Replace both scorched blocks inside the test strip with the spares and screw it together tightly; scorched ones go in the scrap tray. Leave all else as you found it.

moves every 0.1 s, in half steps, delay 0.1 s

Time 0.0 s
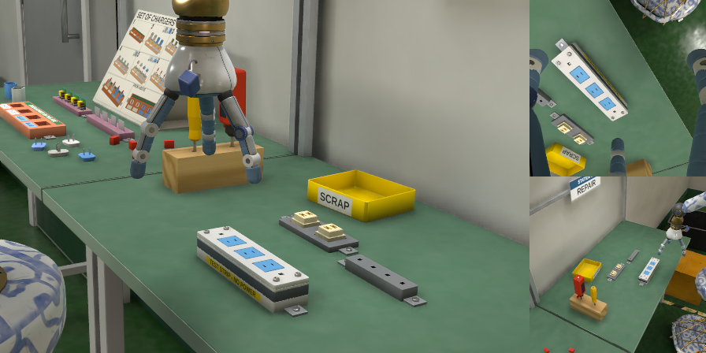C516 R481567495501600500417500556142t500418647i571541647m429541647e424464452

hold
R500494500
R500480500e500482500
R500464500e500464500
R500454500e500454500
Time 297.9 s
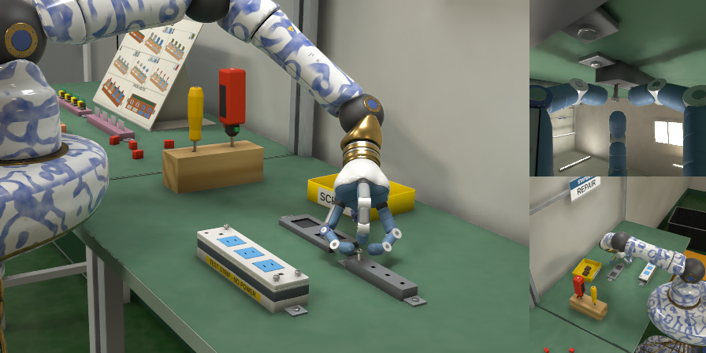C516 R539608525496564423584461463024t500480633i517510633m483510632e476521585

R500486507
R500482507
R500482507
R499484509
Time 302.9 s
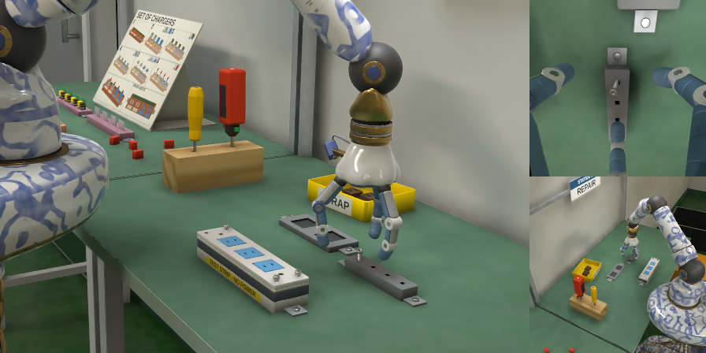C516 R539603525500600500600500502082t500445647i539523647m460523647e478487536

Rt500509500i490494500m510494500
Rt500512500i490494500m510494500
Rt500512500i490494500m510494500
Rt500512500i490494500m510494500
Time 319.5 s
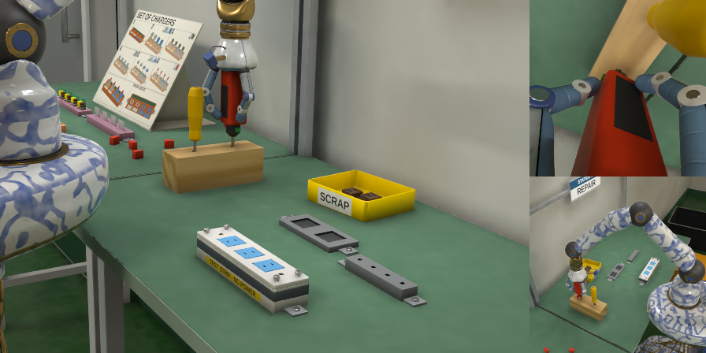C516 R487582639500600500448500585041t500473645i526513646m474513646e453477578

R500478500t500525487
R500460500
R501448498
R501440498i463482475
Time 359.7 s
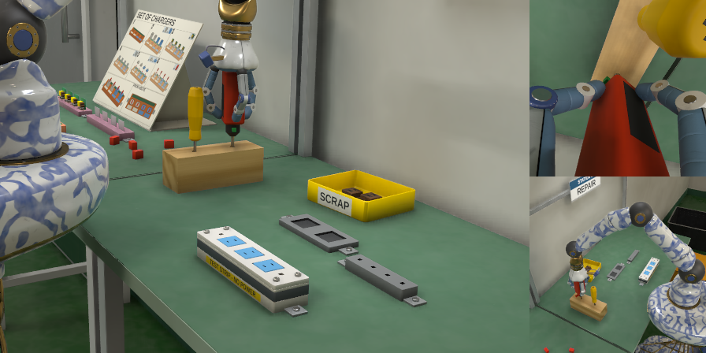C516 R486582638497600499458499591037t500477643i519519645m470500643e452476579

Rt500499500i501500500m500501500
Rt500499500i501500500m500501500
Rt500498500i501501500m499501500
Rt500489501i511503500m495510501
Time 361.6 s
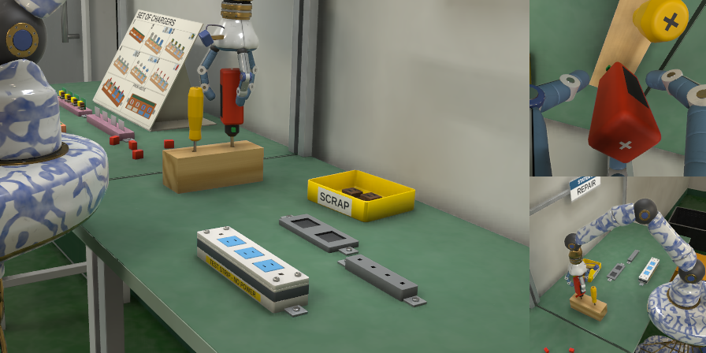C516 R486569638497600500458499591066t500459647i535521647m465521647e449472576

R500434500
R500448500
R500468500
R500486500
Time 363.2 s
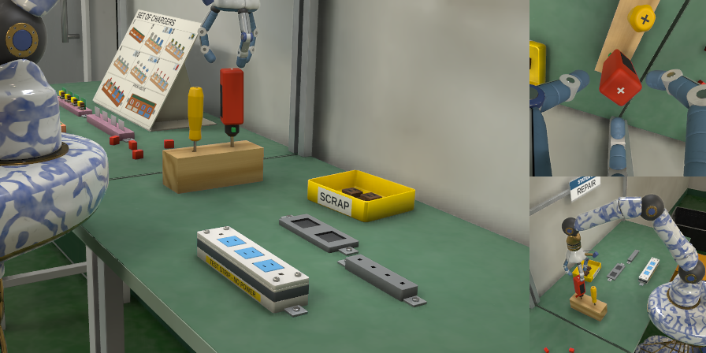C516 R486553638497600499458499591066t500459647i535521647m465521647e445468572

done
